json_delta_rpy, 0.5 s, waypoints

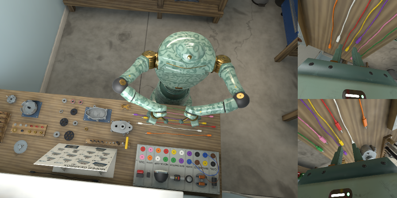R 448 -219 82, 4 -33 -94, 97 -22 12, 30. L 449 112 83, 6 35 -94, -98 -17 -12, 30. Base. Camera 800 -203 1477, -34 -2 -94, -7 100 1

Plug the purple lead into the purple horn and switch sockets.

{"right": {"position": {"x": -45.1, "y": -63.4, "z": -21.9}, "rotation": {"roll": -12.9, "pitch": 9.3, "yaw": 8.8}}, "left": {"position": {"x": -33.6, "y": -30.0, "z": -22.1}, "rotation": {"roll": 12.2, "pitch": 9.9, "yaw": -10.2}}}
